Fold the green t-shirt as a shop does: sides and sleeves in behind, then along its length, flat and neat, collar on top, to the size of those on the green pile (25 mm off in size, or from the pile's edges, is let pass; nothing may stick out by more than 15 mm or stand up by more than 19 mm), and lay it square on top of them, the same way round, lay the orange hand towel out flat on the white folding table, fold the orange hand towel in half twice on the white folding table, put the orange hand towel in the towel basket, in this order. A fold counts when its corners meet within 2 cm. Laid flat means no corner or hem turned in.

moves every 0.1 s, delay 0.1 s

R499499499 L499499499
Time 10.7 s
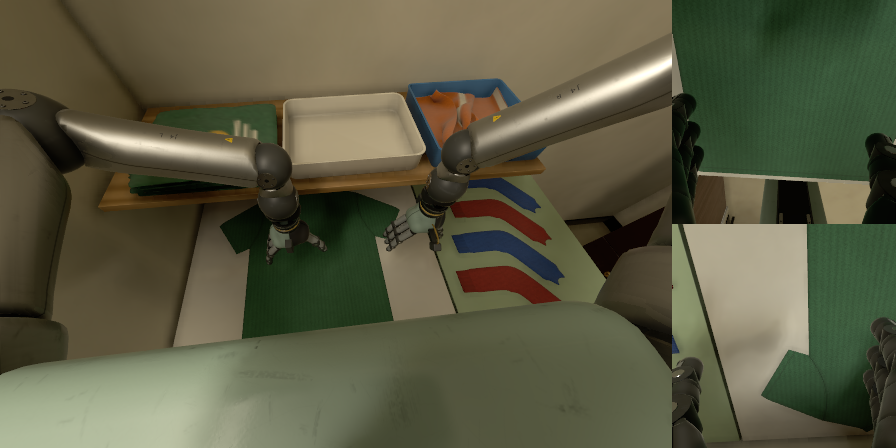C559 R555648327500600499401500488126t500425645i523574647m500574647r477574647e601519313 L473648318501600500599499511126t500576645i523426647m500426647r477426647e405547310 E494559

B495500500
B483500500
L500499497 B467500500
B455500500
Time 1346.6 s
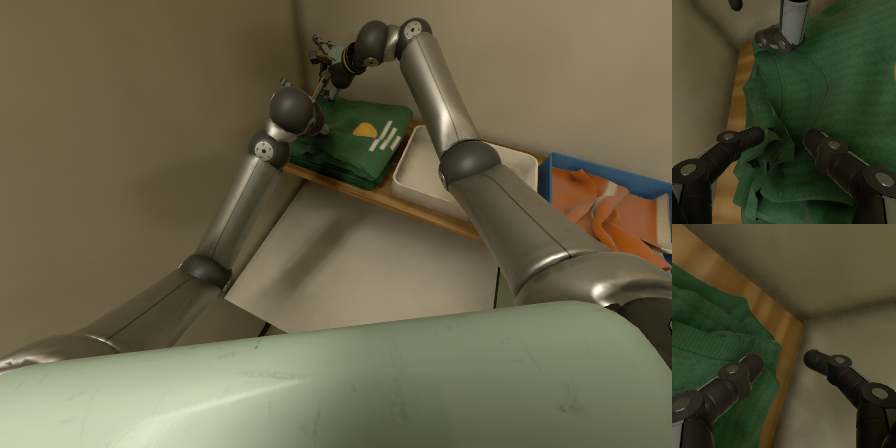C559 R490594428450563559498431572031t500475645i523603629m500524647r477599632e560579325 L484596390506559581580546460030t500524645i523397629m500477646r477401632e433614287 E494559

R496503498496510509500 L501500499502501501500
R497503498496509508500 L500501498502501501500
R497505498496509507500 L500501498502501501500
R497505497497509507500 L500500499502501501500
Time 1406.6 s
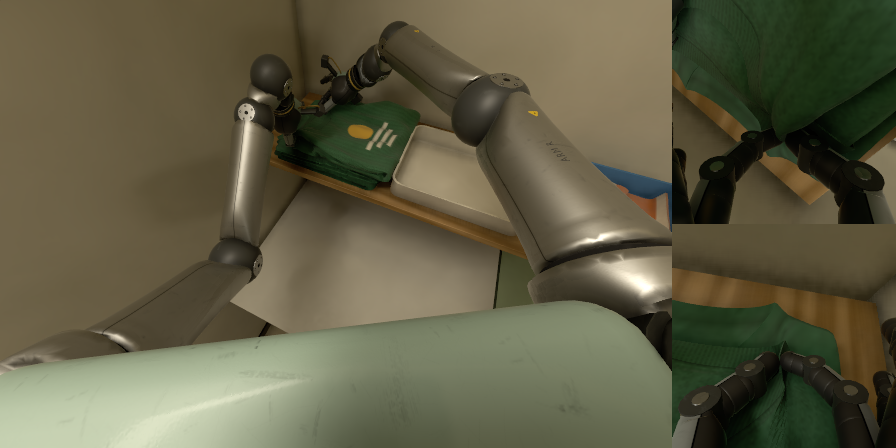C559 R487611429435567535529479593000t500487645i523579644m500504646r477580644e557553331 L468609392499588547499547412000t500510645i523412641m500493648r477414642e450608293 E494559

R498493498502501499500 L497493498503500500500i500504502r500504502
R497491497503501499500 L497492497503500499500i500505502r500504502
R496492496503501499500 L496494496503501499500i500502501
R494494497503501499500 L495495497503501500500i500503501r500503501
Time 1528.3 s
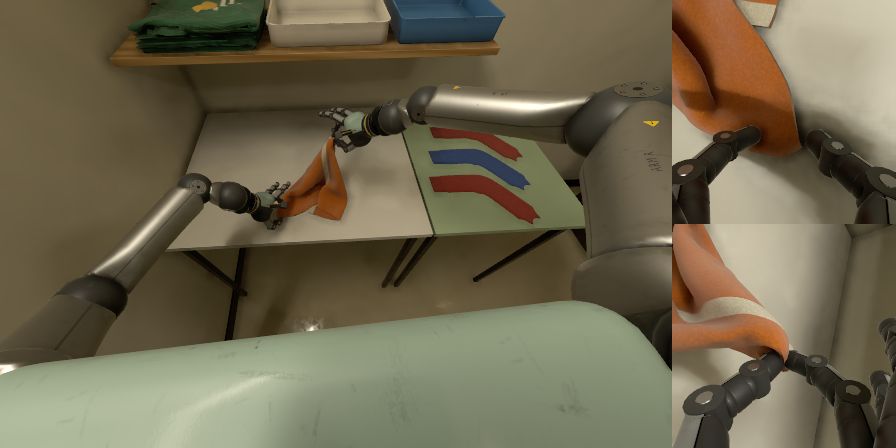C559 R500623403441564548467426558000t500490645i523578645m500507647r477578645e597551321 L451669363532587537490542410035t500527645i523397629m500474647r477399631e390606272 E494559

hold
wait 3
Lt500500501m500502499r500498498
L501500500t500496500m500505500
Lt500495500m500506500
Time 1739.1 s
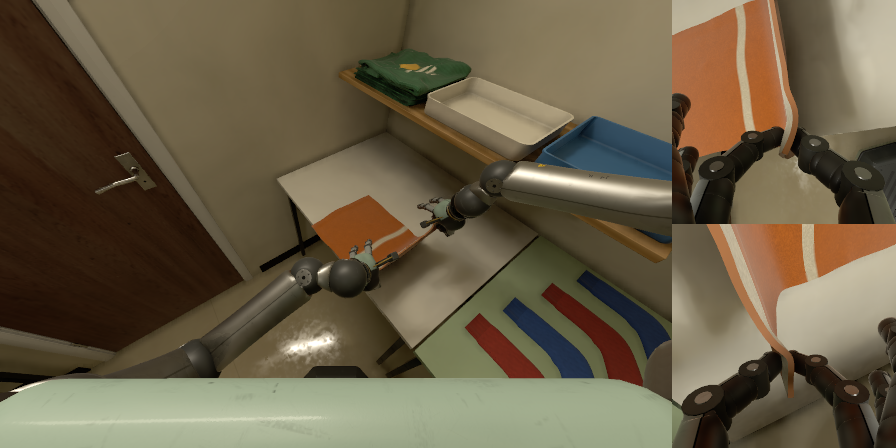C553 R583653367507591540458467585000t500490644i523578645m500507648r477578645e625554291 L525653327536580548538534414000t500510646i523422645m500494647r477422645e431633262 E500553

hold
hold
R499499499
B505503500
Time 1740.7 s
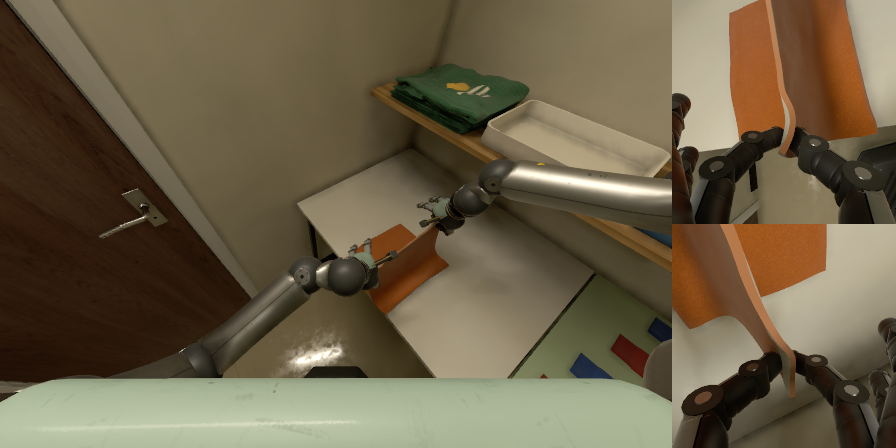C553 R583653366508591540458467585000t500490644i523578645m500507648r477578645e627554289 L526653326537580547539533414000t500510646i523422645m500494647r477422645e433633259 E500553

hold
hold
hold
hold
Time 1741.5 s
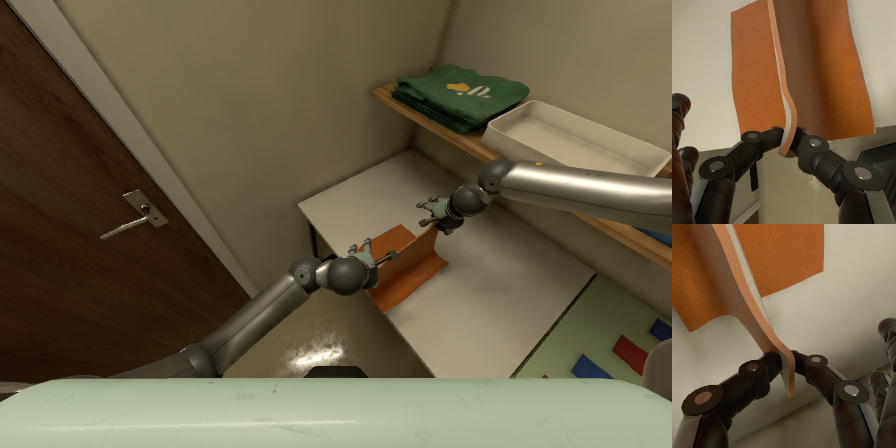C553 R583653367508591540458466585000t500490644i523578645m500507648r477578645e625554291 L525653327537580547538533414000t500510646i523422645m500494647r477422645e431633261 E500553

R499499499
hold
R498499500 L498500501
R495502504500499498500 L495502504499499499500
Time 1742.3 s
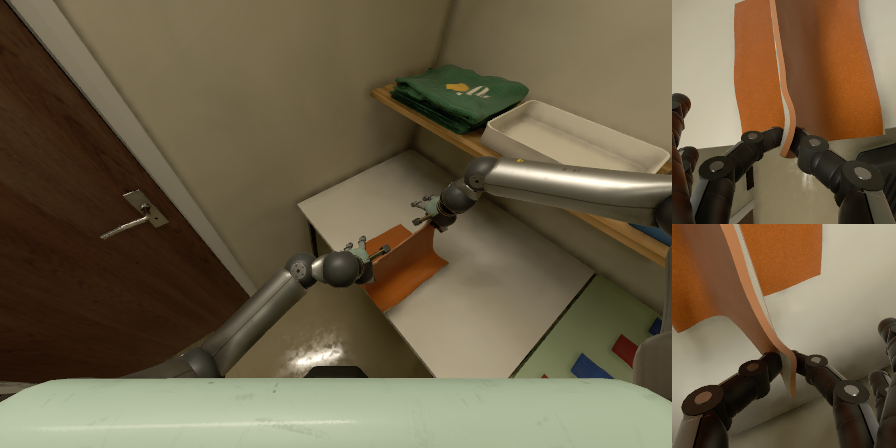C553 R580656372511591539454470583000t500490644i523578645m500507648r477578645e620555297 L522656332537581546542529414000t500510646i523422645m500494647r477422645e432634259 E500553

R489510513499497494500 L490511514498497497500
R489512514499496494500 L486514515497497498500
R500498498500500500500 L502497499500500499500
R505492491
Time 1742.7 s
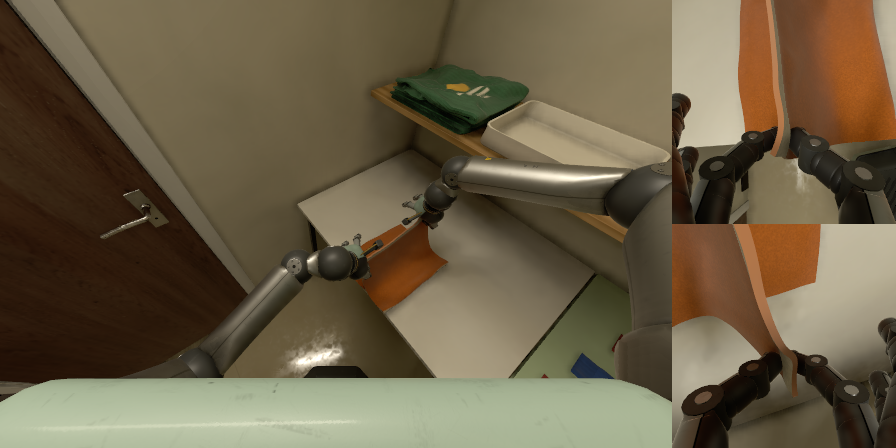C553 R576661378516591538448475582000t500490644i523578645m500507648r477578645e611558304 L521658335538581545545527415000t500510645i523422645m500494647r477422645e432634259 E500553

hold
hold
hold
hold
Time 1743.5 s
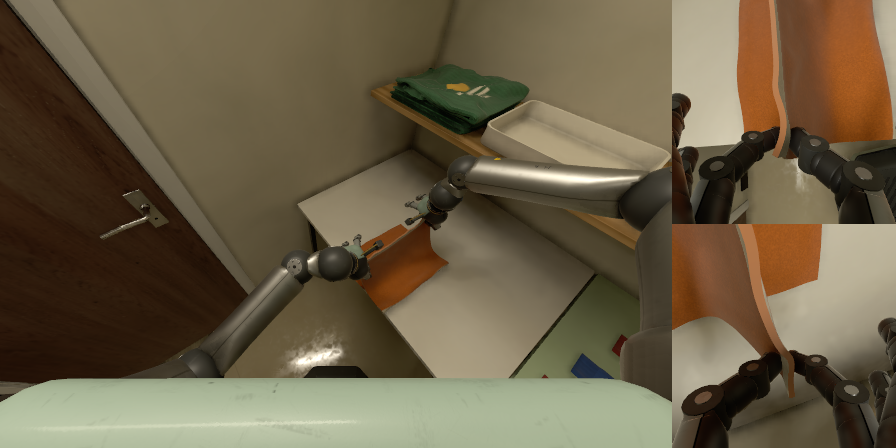C553 R577659375515591538450473582000t500490644i523578645m500507648r477578645e614557302 L521658335538581545545527415000t500510645i523422645m500494647r477422645e431634259 E500553

hold
hold
hold
hold
R497501501 L497501502
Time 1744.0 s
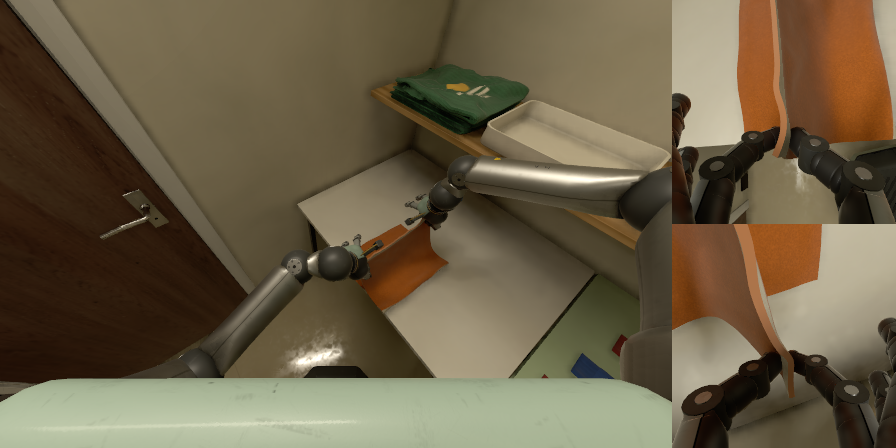C553 R577659376515591538450473582000t500490644i523578645m500507648r477578645e614557302 L520658335538581545545527415000t500510645i523422645m500494647r477422645e432634259 E500553

R495503504500499499500 L495504505500499499500
R494505505500499498500 L494506506499499499500
R493505506500499497500 L493506506499499499500
R493505506500499497500 L493506506499499499500
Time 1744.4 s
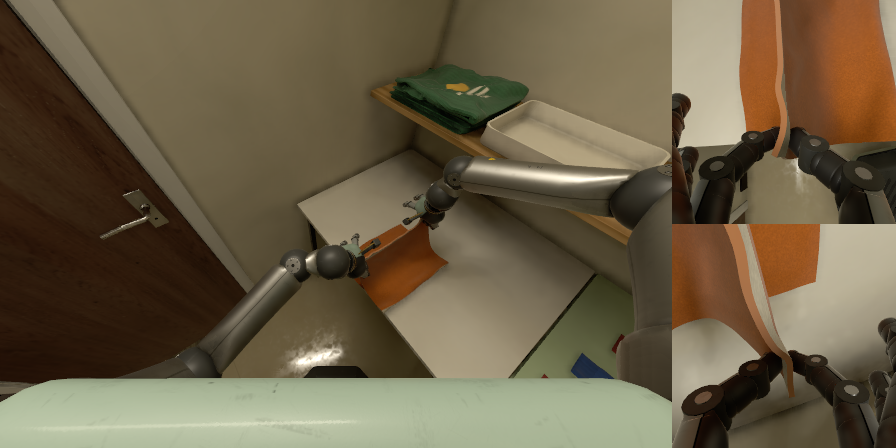C553 R576661378516591538449474582000t500490644i523578645m500507648r477578645e610559305 L519661337538581545546525415000t500510645i523422645m500494647r477422645e430634259 E500553

R494506505500499498500 L493506507499499499500
R494507505500498498500 L494507507499499499500
R494507506500498497500 L494508507499498499500
R493507506500499497500 L493508507499498499500t500467478
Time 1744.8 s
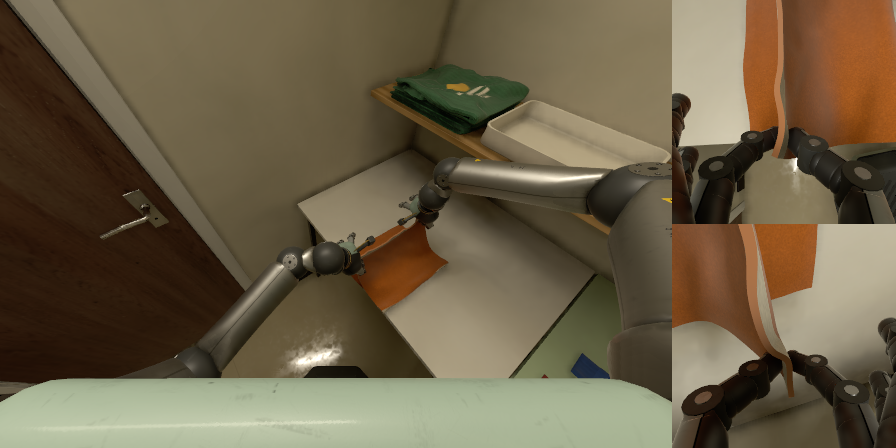C553 R573664381518591538446477581000t500490644i523578645m500507648r477578645e605561308 L516664341539581544547523415000t500509645i523422645m500494648r477422645e429634259 E500553

R493508507500499497500 L493508508499498499500
R494509507499498497500 L494509507498498499500
R494509506499498498500 L494509506498499498500
R494510506500498498500 L495510506498499498500
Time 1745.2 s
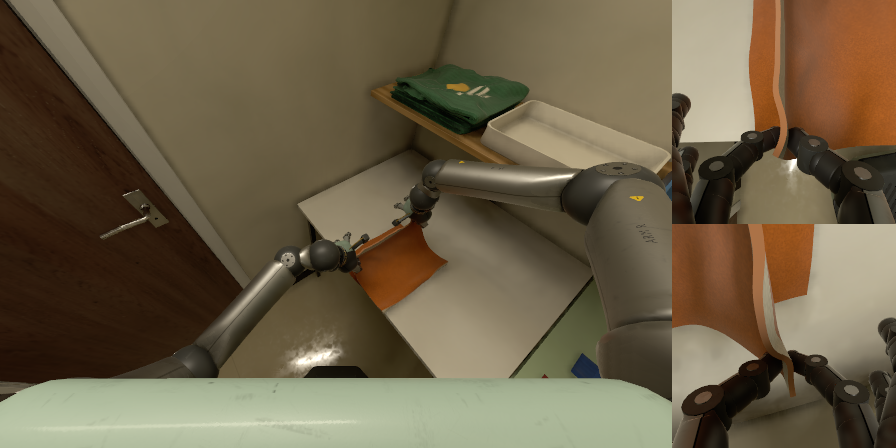C553 R571669384521590538443480580000t500490644i523578645m500507648r477578645e599564311 L514668344539581543550520416000t500509645i523422645m500494647r477422645e429633260 E500553

R494510506500498497500 L494511506498498499500
R494510506499498497500e480506509 L494510506499498499500e497498505
R494510505499498497500 L494511506499499498500e496498505
R494509505499499497500 L495510505498499498500e499498504
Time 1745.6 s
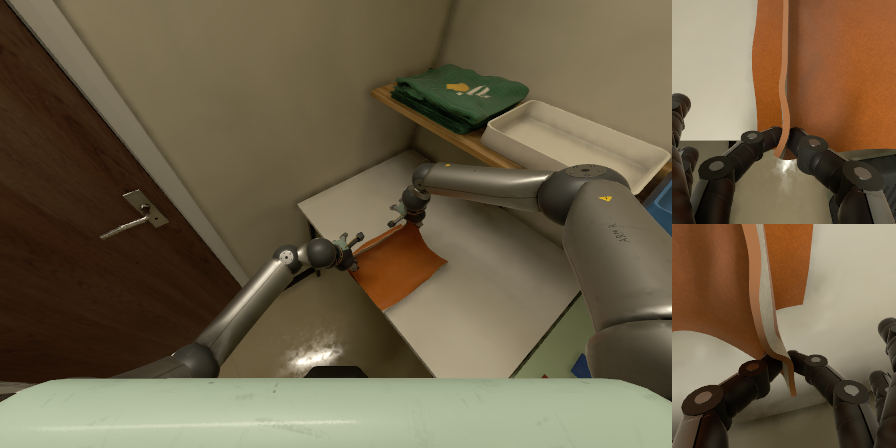C553 R569673387523590537441483579000t500490644i523578645m500507648r477578645e593566313 L512672347539582542552517417000t500509645i523422645m500494647r477422645e428633261 E500553

R495509505500499497500 L495510504498499499500
R496509505500498498500 L496510504499499499500
R496510503499498498500 L496509504499499499500
R497509503499499498500 L496509504499499499500
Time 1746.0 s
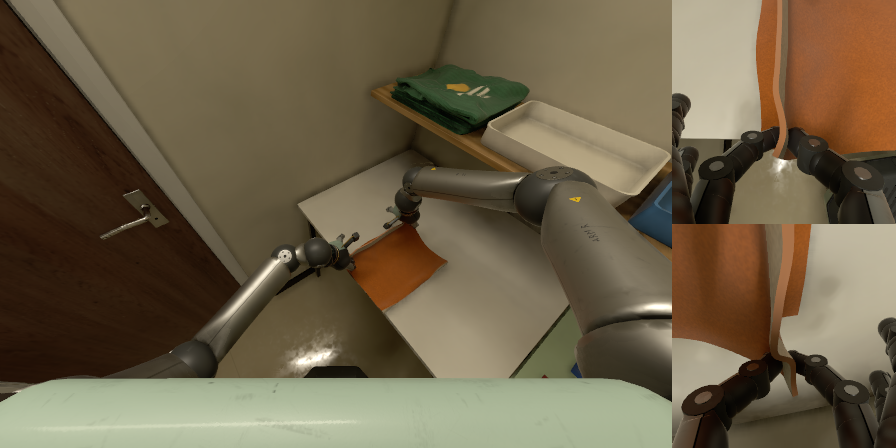C553 R567678389526589537438486577000t500490644i523578645m500507648r477578645e587569315 L511677349541582540554514417000t500509645i523422645m500494647r477422645e428633261 E500553

R496508503500499498500 L496508504499498499500
R497508503500499498500 L496509503498498499500
R497508502500499498500 L497508502
R498504501500499499500 L498504501
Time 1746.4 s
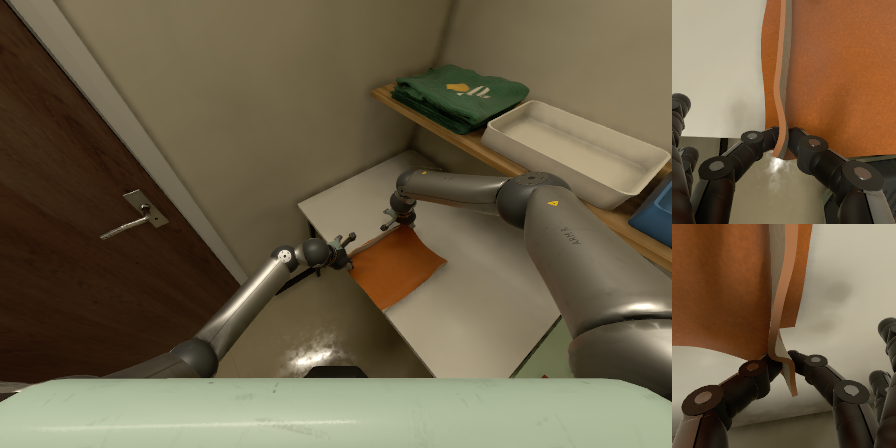C553 R566683391528589536437489577000t500490644i523578645m500507648r477578645e580574316 L509682352541582539556511418000t500509645i523422645m500494647r477422645e428632262 E500553

L499500500500500499500
hold
L500500498500500500500
hold
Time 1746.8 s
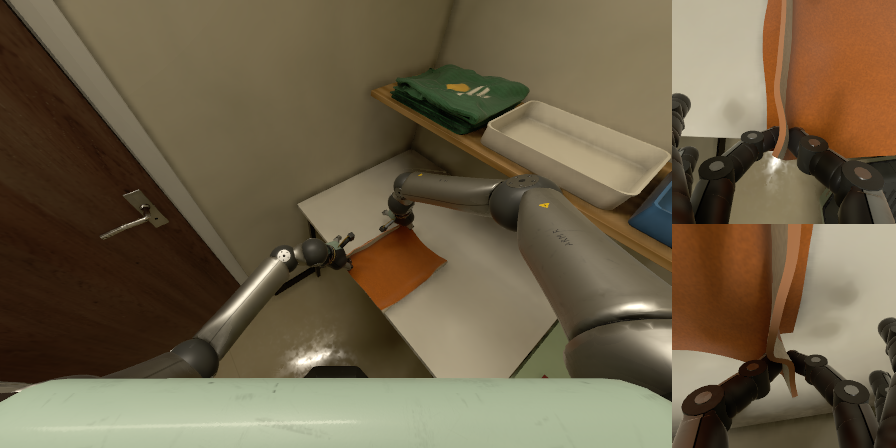C553 R565683391528589536436489576000t500490644i523578645m500507648r477578645e580574316 L509683352542582539556510418000t500509645i523422645m500494647r477422645e428632262 E500553

hold
R501501499500500499500 L500501499
R501503498 L500502499
R501504498 L500503499
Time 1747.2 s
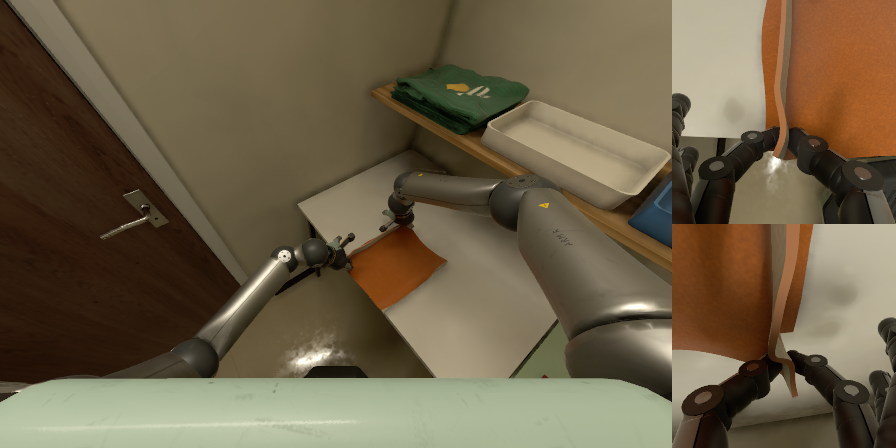C553 R565684391529589536436490576000t500490644i523578645m500507648r477578645e579574316 L509684352542582539556511418000t500509645i523422645m500494647r477422645e428632262 E500553

R501505498500499499500 L500504499499499500500
R501505497 L500505499
R501505497500499499500 L500505499
R501504498 L500505499
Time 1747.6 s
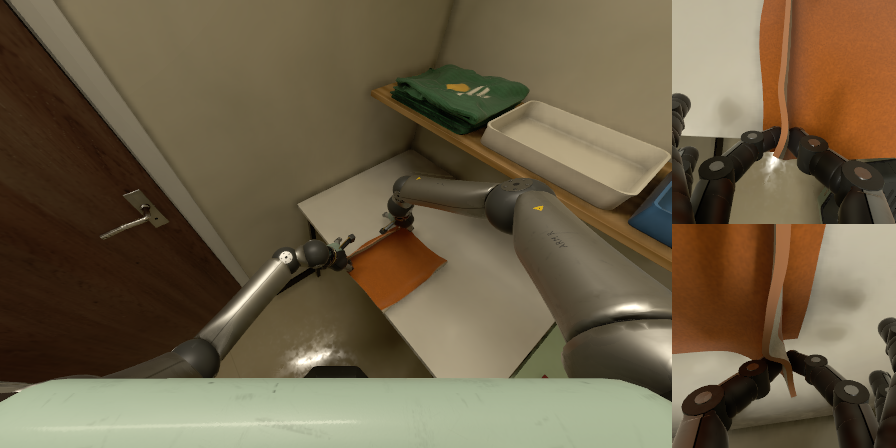C553 R566687391529588536435490576000t500490644i523578645m500507648r477578645e578576316 L509686352541583538557510418000t500509645i523422645m500494647r477422645e429632262 E500553

R501504498 L500504498
R501504498500499499500 L499504499499499500500
R501504498 L499504499
L500501499
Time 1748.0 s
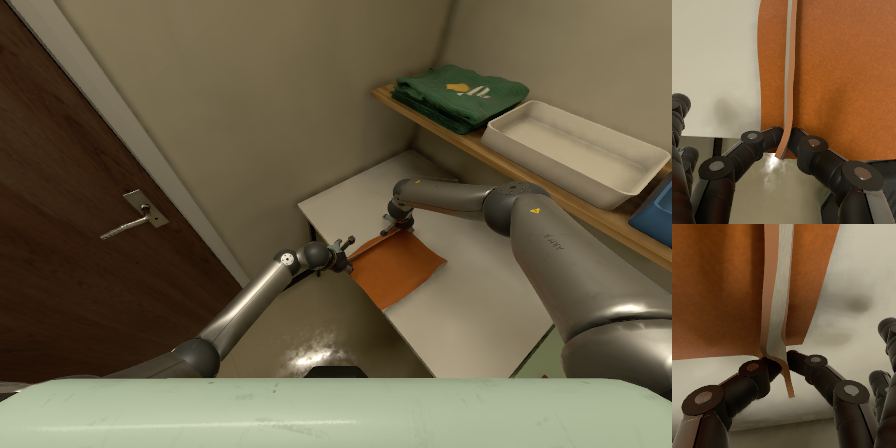C553 R566689390530588536434491575000t500490644i523578645m500507648r477578645e578578316 L509688352541583538557509419000t500509645i523422645m500494647r477422645e429633262 E500553

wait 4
R500499498
hold
hold
hold
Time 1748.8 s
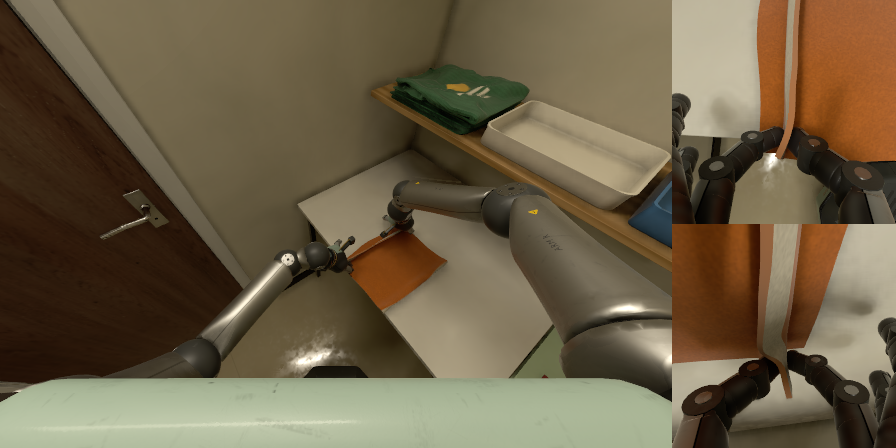C553 R567689390530588536434491575000t500490644i523578645m500507648r477578645e578578316 L509688352541583538557509419000t500509645i523422645m500494647r477422645e429633262 E500553

R500498500t500529482i500502499m500456464r500502499 L499499500t500470481i500498499m500544465r500498499
R499498501t500510493i500510495m500478484r500510495 L498499501t500489492i500489494m500522484r500490495
R498498502t500485500i500518490m500512498r500516492 L498499502t500515499i500481489m500488498r500485492
R498499501t500474501i500518489m500527499r500519488 L498499502t500526500i500484490m500473499r500481488
R498498501t500471501i500513491m500530499r500515490 L497498501t500529501i500487491m500469500r500484489
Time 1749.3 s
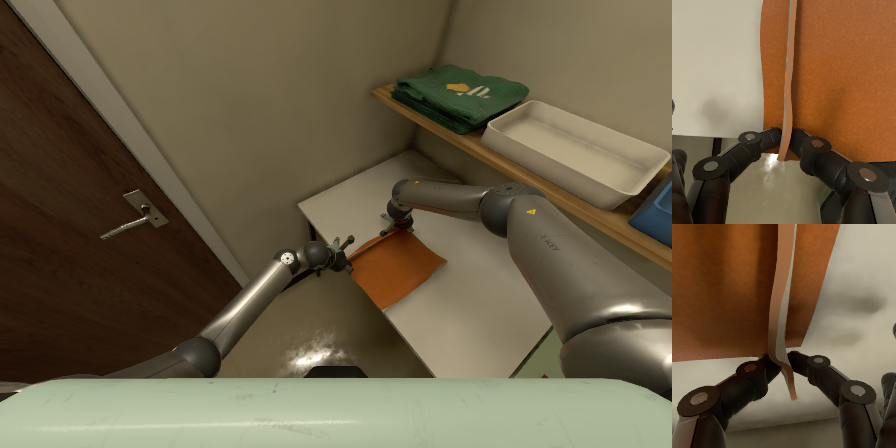C553 R566689391530588536434491575014t500482644i523593637m500514646r477593637e577578316 L509688353541583538557509419013t500518644i523407637m500487645r477409638e429632263 E500553

R498498501t500480501i500510492m500522501r500510492 L498498501t500520501i500492493m500477501r500489492
R498498501t500491500m500509500r500508493 L498499501t500509500i500493494m500491500r500494495
R498498501t500498500m500501500r500504496 L498499502t500502500m500499500
R497498502i500501499m500499500r500502498 L498499502i500497498
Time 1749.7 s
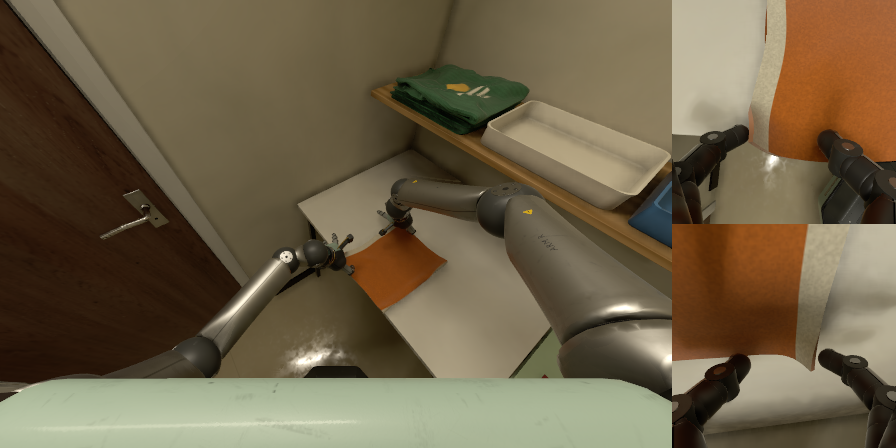C553 R566689392530588536434491575053t500464645i523602629m500535646r477602630e576578316 L508688354541583538557509419054t500536645i523401632m500465646r477398630e429632263 E500553

R497498502 L498498502r500497498
R498499501 L498498501i500497497
R499498501 L498499501r500497498
R498498501 L498499502
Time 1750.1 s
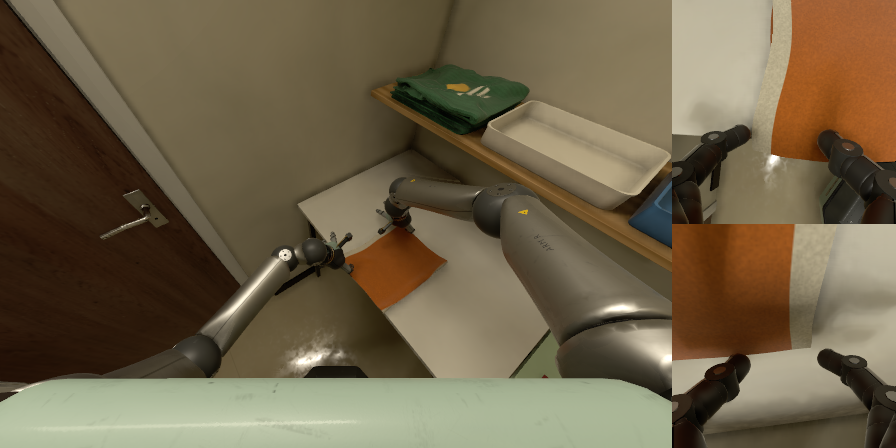C553 R565689393530588536434491575053t500464645i523603629m500534646r477603629e574579316 L507688355541583538557509419053t500536645i523398630m500466647r477397629e429632264 E500553

R498498501 L498498502
R498498501 L498498502
R498498501 L498499502
R498498502 L498499502
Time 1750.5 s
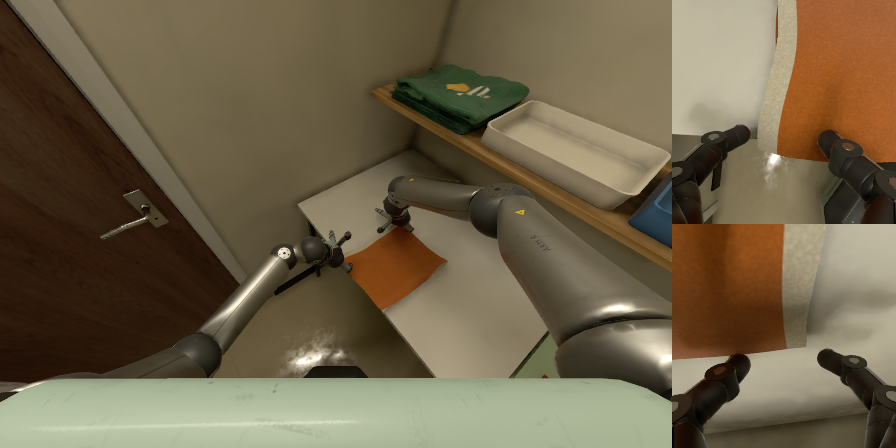C553 R564688394530588536434491575053t500464645i523603629m500534646r477603629e572579316 L506688356541583538557509419053t500536645i523397629m500466647r477398630e429632264 E500553

R498498501 L498498501
hold
hold
hold
R500494499 L499495499
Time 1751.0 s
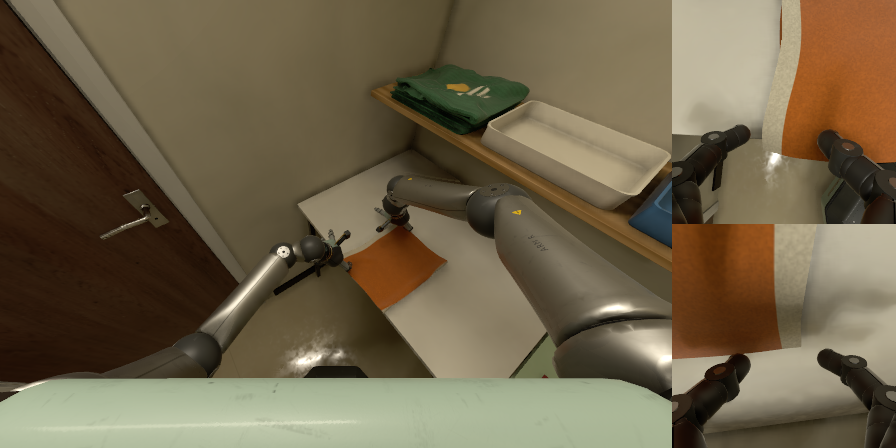C553 R563688395530588536434491575053t500464645i523603629m500534646r477603629e571579317 L506687356541583538557509419053t500536645i523397629m500466647r477398630e429632265 E500553

R499489499 L498490499
R499486499 L498487499e498499504
R498486499 L499486499
R498485499e500490503 L498485500
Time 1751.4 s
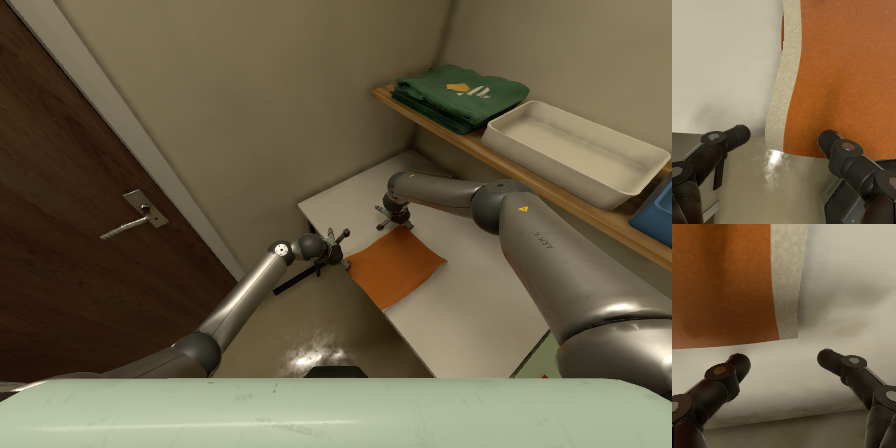C553 R563685395530588537434491575053t500464645i523603629m500534646r477603629e573576317 L505684356541583538557509419053t500536645i523397629m500466647r477398630e429631265 E500553

R499483499 L499484499
R500483499 L498483499
R499483499 L499483499
R498484499 L498485499
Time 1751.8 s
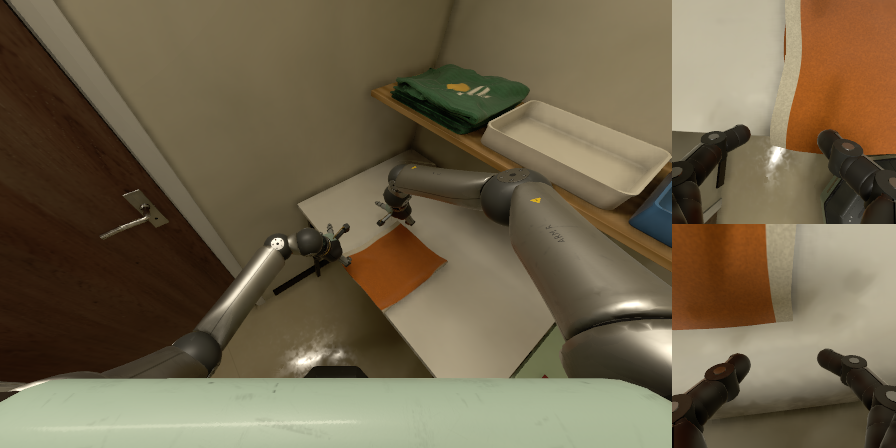C553 R563678395530588537434491575053t500464645i523603629m500534646r477603629e576571318 L505677356541583538557509419053t500536645i523397629m500466647r477398630e430631265 E500553

R499485499 L499486499
R499487498 L498487499
R499489498 L499488500
R499492499 L499493500
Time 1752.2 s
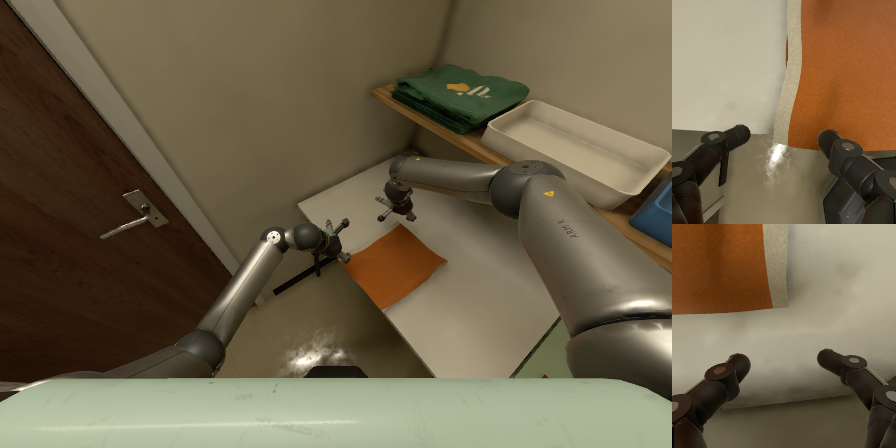C553 R562672395530588537434491575053t500464645i523603629m500534646r477603629e578568318 L504671356541583538557509419053t500536645i523397629m500466647r477398630e431631266 E500553

hold
hold
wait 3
R499500498 L500499498
hold
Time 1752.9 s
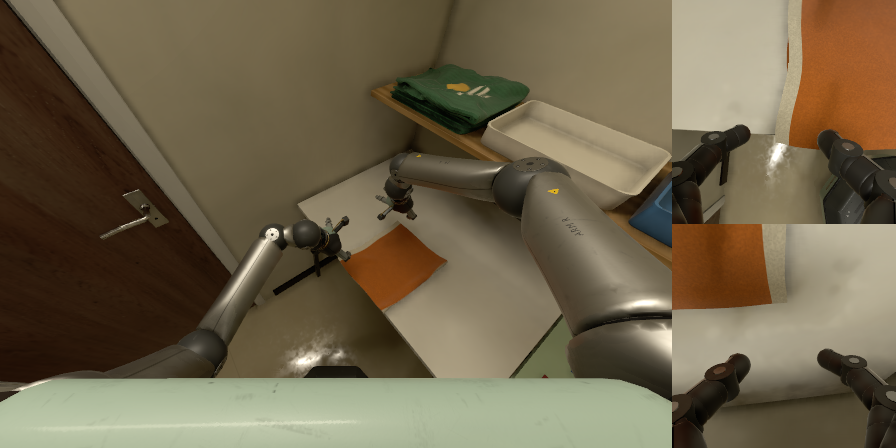C553 R562670395530588537434491575053t500464645i523603629m500534646r477603629e578567318 L504670357541583538557509419053t500536645i523397629m500466647r477398630e432631266 E500553

L500499499
hold
hold
R505499494500500502500 L506499493501500502500
R509499488501501504500 L512499487502500504500
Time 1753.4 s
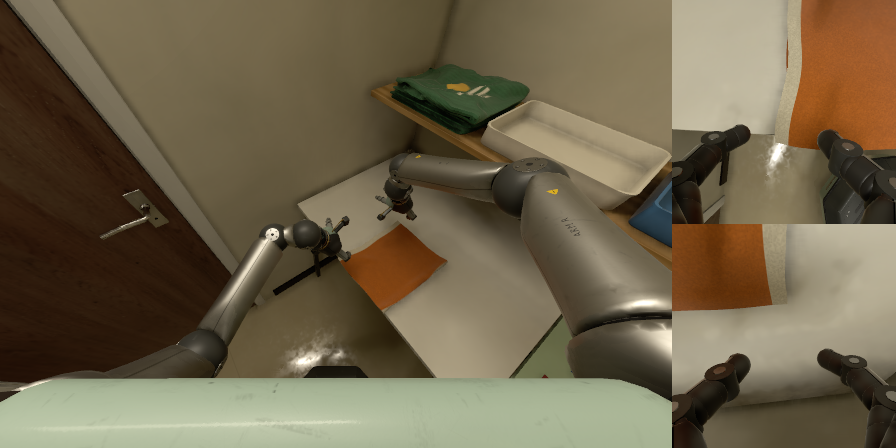C553 R562671395530588536434491575053t500464645i523603629m500534646r477603629e578567318 L504670356541583538557509419053t500536645i523397629m500466647r477398630e432631266 E500553

R513499484502501506500 L515500484502501505500
R513500484502500506500 L515501485502501505500
R513502484502500506500e527496490 L516502485503501506500
R512504485502501507500 L515504486503500506500
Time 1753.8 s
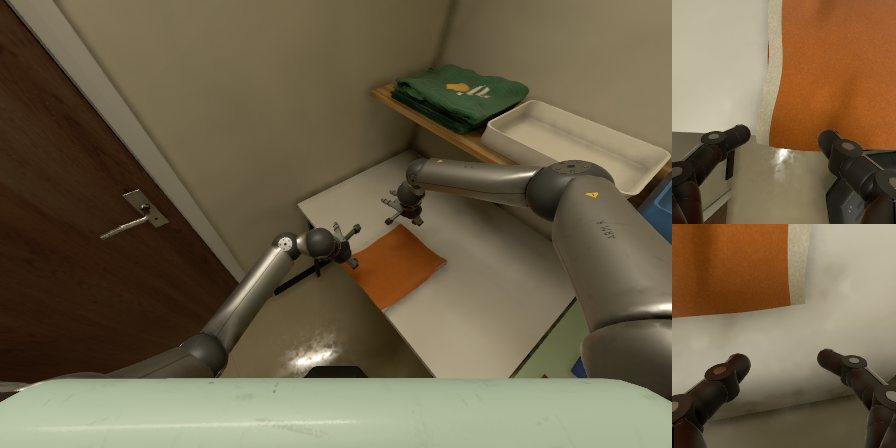C553 R567671389523589538436484575053t500464645i523603629m500534646r477603629e590565315 L510670350535585540556516418053t500536645i523397629m500466647r477398630e432632265 E500553

R512504484502501507500 L515505485503500507500
R513505483501500507500 L516505484503501507500
R513506483502500508500 L515506484503501507500
R512507483502501508500 L514507484503501507500
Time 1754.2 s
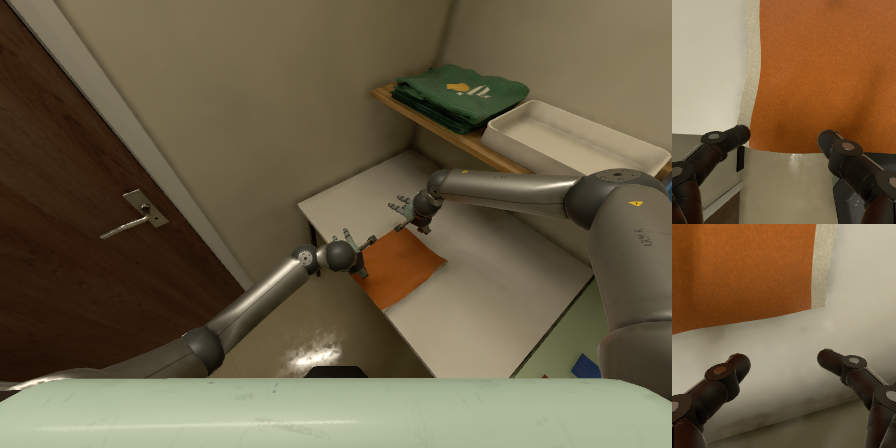C553 R572674382514590540439476575053t500464645i523603629m500534646r477603629e603565309 L518673344526586543553525419053t500536645i523397629m500466647r477398630e431631267 E500553

R511508483502501508500 L514508485503501507500
R510508485502500507500 L513509486503501506500
R510509486501500505500 L510510488502500504500
R508511487 L508510488501500502500
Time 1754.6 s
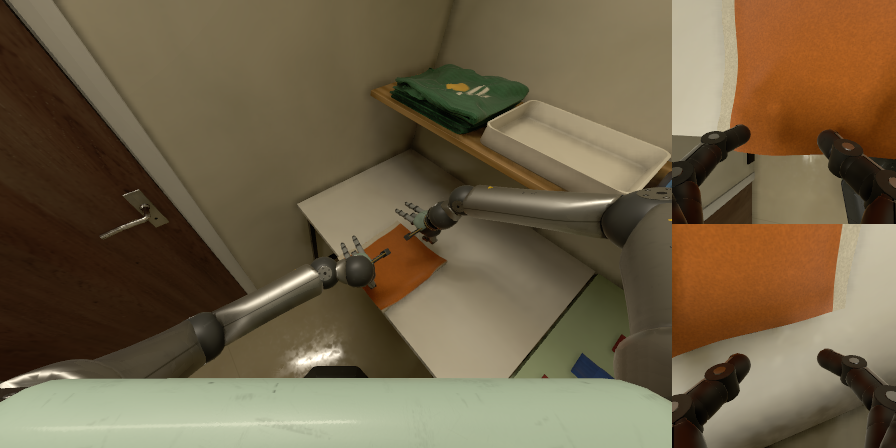C553 R577677376504590543443467575053t500464645i523603629m500534646r477603629e614566301 L523677338518587547549533419053t500536645i523397629m500466647r477398630e431628274 E500553

R507512489 L507511489
R506513490 L506514490
R506514491e500506498 L506515491
R505513492e499505499 L506513492
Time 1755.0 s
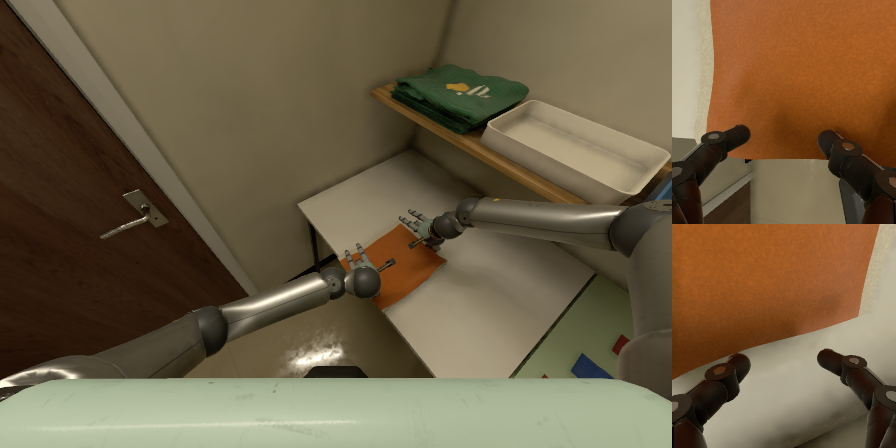C553 R580683372503590543443466575053t500464645i523603629m500534646r477603629e617569297 L527683334517587547548534420053t500536645i523397629m500466647r477398630e432626277 E500553

R502507495501500500500e499504500 L503508495
R501502497
hold
hold
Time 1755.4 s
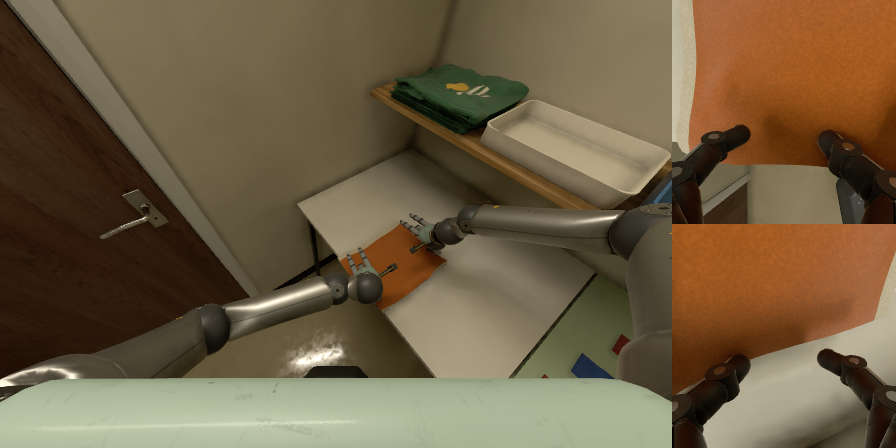C553 R582686370503590543443466575053t500464645i523603629m500534646r477603629e617570296 L528686332517586547549534420053t500536645i523397629m500466647r477398630e433626278 E500553

R499499499
hold
hold
L498499499
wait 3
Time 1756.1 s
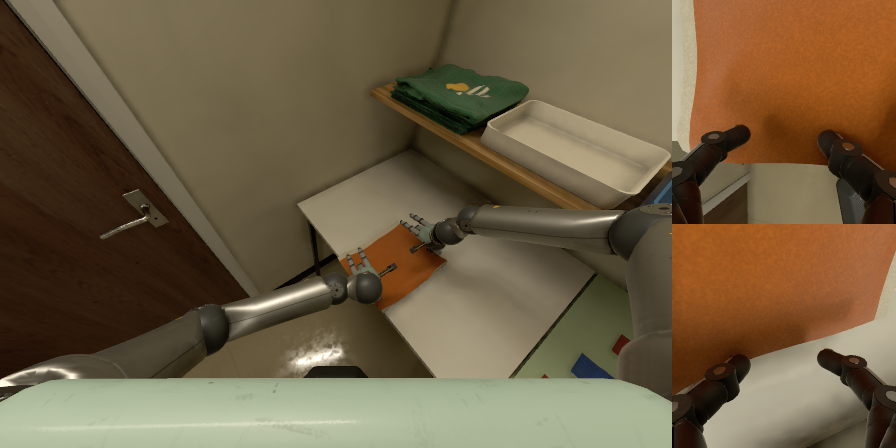C553 R582686370503590543443466575053t500464645i523603629m500534646r477603629e617570296 L528686332517587547548534420053t500536645i523397629m500466647r477398630e432626278 E500553

hold
L500500500
R499499500
R499500500 L499500500
L499501500
hold
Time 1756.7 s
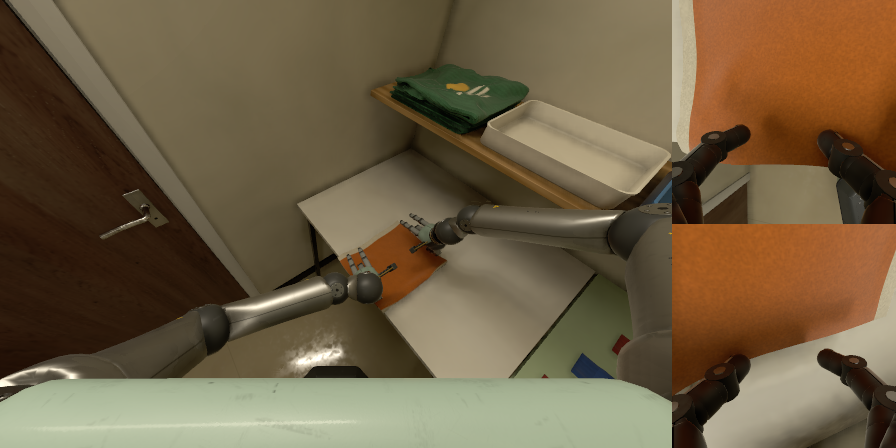C553 R582687370503590543443466575053t500464645i523603629m500534646r477603629e617570297 L528686333517587547549534420053t500536645i523397629m500466647r477398630e433626278 E500553

R499499499 L500500500
R499500499
L499500500
R499500500
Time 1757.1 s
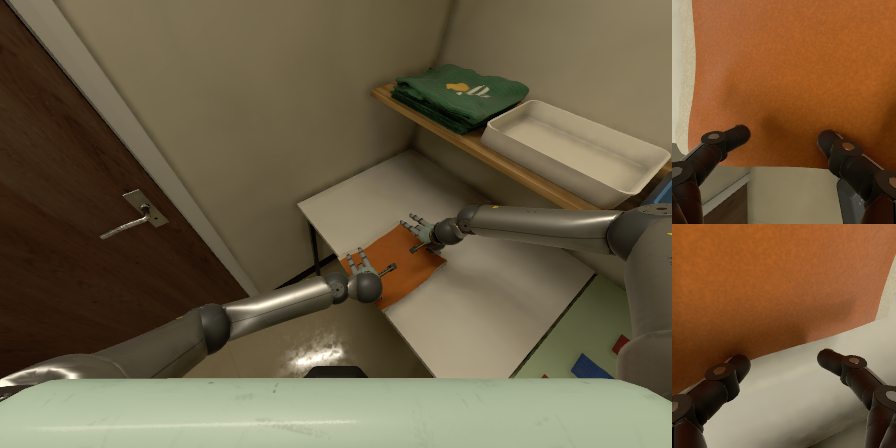C553 R582687370503590543443466575053t500464645i523603629m500534646r477603629e617570297 L528687333517587547548534420053t500536645i523397629m500466647r477398630e433626278 E500553

L499501499
L500501499
L500500500
hold
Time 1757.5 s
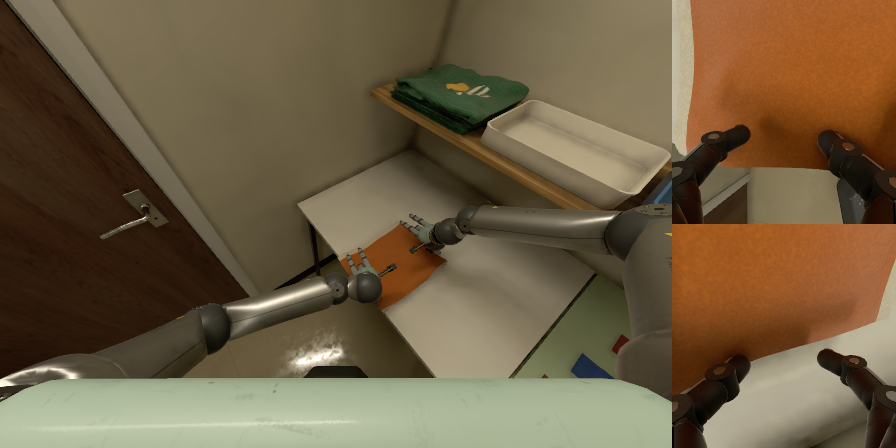C553 R582687371503590543443466575053t500464645i523603629m500534646r477603629e616570297 L528687333517587547548534420053t500536645i523397629m500466647r477398630e433626278 E500553

hold
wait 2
R499500500 L499500499
hold
L499500500
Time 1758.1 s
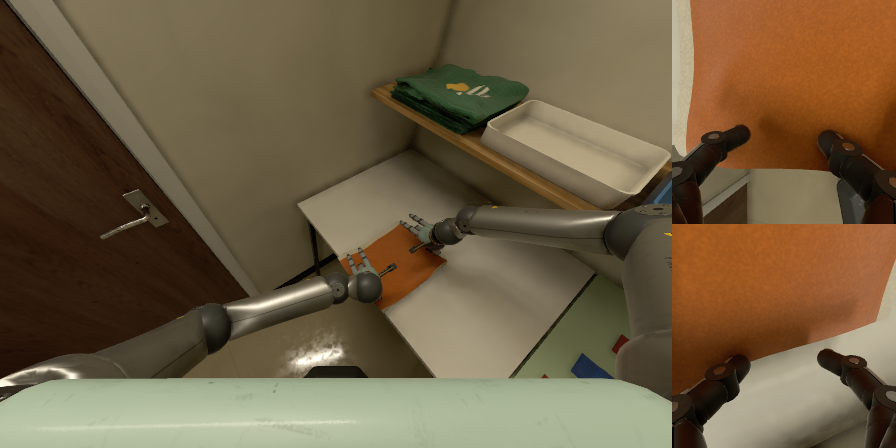C553 R581688371503590543443466575053t500464645i523603629m500534646r477603629e616571297 L528688333517587547548534420053t500536645i523397629m500466647r477398630e433626278 E500553

L499500500
R500500499 L500501500
hold
hold
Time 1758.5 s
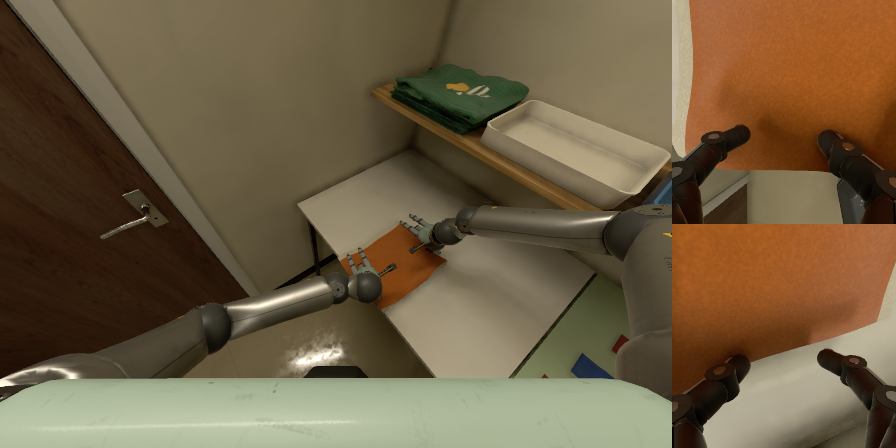C553 R582688371503590543443466575053t500464645i523603629m500534646r477603629e616571297 L528688334517587547548534420053t500536645i523397629m500466647r477398630e433626278 E500553

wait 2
R499499500
L499500500
hold
R499500499 L500500500
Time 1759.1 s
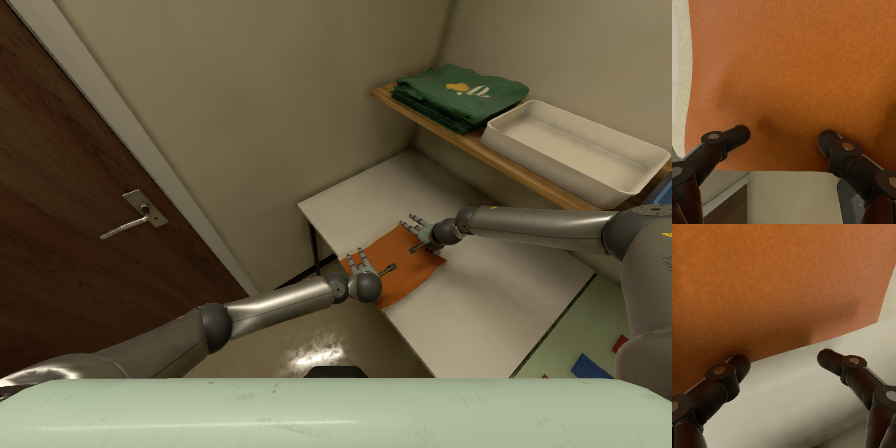C553 R582688371503590543443466575053t500464645i523603629m500534646r477603629e616571297 L528688334517587547548534419053t500536645i523397629m500466647r477398630e433626278 E500553

Lt500499500
R499499500 L499501500
hold
L499500499
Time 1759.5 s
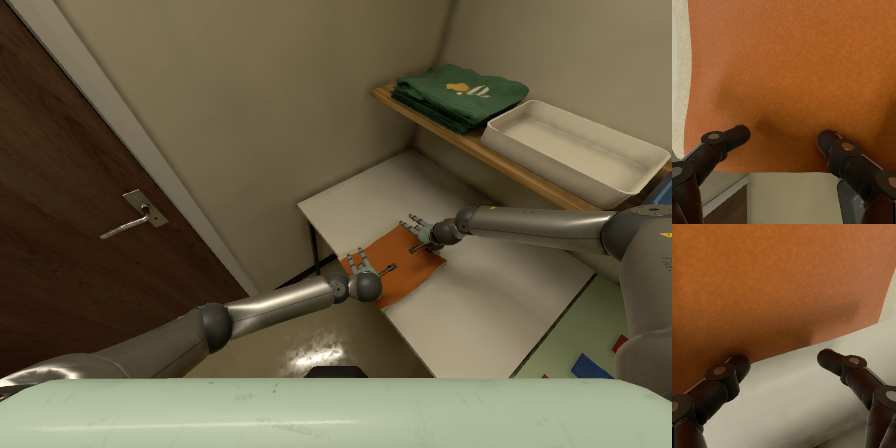C553 R582688371503590543443466575053t500464645i523603629m500534646r477603629e616571297 L528689334517587547548534419052t500535645i523397629m500466647r477398630e434626279 E500553

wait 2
R500499498
L500500498t500501500
R501500497 L501500497
R501500496 L502500497
